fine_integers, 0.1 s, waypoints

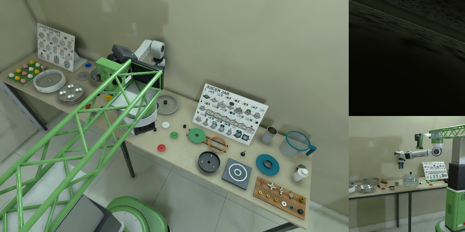R 919 250 1008, 0 0 -100, 49 -87 0, 59. Base. Camera -76 -332 1977, 57 24 -79, 45 -89 4
91936,25022,100843,30377,7935,-67,5859,0,0,0

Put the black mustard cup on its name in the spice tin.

91929,25025,100855,30429,7934,-23,5859,276,-1334,-5
